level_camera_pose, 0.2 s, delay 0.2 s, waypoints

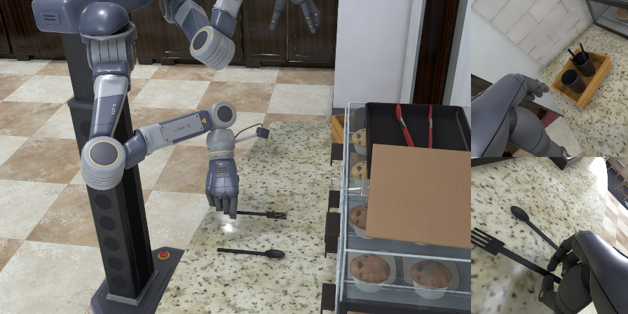R -39 812 1076, 5 100 0, -1 0 -100, 1, tips 18 34 106, 18 57 108, 6 45 63, -10 43 56, -22 42 51. L 140 506 1526, 0 100 0, -95 0 31, 96, tips 15 12 123, 21 -106 124, 4 -106 125, -12 -107 122, -28 -104 102. Camera 852, -2 52 86, 100 4 0
R490703519505600500499500400001t500500500i500500500m500500500r500500500l500500500 L535627631500600500405500531096t500500500i500500500m500500500r500500500l500500500

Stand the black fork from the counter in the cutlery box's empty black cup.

R493697521510600499515498401000t501507497i501493497m500500501l501499501 L535626631500600500405500531096
